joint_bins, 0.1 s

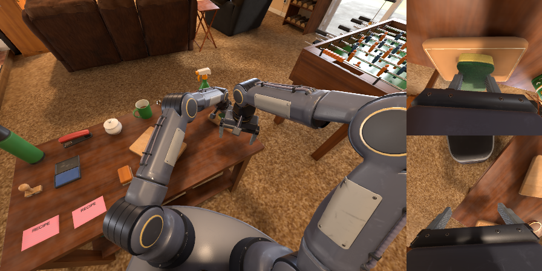R joints -29 39 5 90 -22 64 45, 445 3 236, 0 0 -100, 0 100 0, 110. L joints -5 76 0 44 -14 40 -19, 736 77 52, 36 -20 -91, 49 87 0, 46. Torso joints 521. Camera 44 21 766, 57 17 -80, 28 -96 0

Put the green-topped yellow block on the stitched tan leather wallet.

128 128 128 128 128 128 128 255 128 128 128 128 128 128 128 104 128
